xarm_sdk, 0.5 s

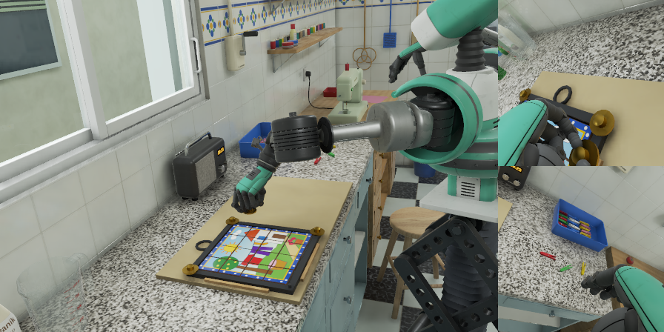R 296 -280 332, 0 0 -100, 100 0 0, 96, tips 15 -12 123, 21 106 124, 4 106 125, -13 107 122, -28 104 102. L 475 335 56, 1 0 -100, -28 -96 0, 5, tips 18 -32 106, 18 -60 108, 7 -45 63, -10 -41 57, -22 -41 52. Base. Camera -341 1153 638, 66 -67 -36, -73 -68 -8
right.set_servo_cartesian([295.6, -279.9, 331.9, -179.9, 0.3, 90.0])
right.set_gripper_position(850)
right.move_thumb(14.9, -12.1, 123.1)
right.move_index(21.1, 105.7, 124.2)
right.move_middle(3.9, 106.3, 125.3)
right.move_ring(-12.5, 106.7, 121.6)
right.move_little(-28.1, 104.4, 102.2)
left.set_servo_cartesian([475.1, 335.4, 55.8, -180.0, -0.6, -16.4])
left.set_gripper_position(48)
left.move_thumb(17.6, -32.3, 106.2)
left.move_index(18.0, -60.3, 108.0)
left.move_middle(6.7, -45.0, 63.4)
left.move_ring(-9.9, -41.4, 56.8)
left.move_little(-21.7, -41.1, 51.6)
base.move(0.0, 0.0, 0.0)

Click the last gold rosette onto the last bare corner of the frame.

right.set_servo_cartesian([295.4, -280.1, 332.0, -179.9, 0.3, 90.0])
left.set_servo_cartesian([347.2, 415.4, 55.0, -180.2, 0.0, -4.0])
left.set_gripper_position(0)
left.move_thumb(17.6, -36.6, 104.0)
left.move_index(19.0, -53.9, 104.7)
left.move_middle(6.6, -45.3, 63.0)
left.move_ring(-10.0, -42.1, 56.4)
left.move_little(-21.5, -41.6, 51.1)
base.move(0.2, 0.0, 0.0)
